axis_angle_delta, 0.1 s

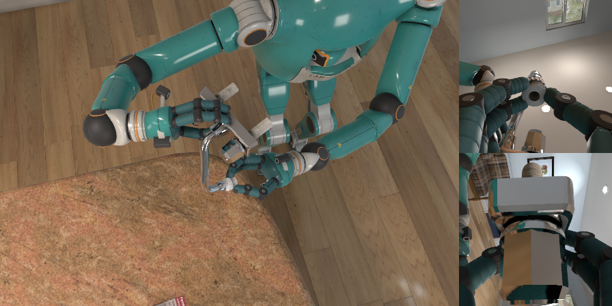R 393 -391 1210, 20 98 4, 2 -4 100, 43, tips 0 -31 145, 12 30 146, -12 29 146. L 473 -382 1073, 20 -91 36, 95 27 16, 14, tips 0 17 144, 12 -15 146, -12 -14 145. Camera 752 -471 1895, -39 10 -92, 24 97 1

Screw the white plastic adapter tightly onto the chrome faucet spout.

right position: 0.0 0.0 0.1; rotation: -0.14 -0.97 -0.21 0.6; gripper: 2.9; thumb: 0.0 3.3 -1.3; index: 0.0 -2.7 -0.9; middle: 0.0 -2.6 -0.9
left position: -0.2 -0.1 0.1; rotation: 0.18 -0.92 0.35 28.1; gripper: 0.0; thumb: 0.0 -2.2 -1.1; index: 0.0 1.7 -0.7; middle: 0.0 1.6 -0.7
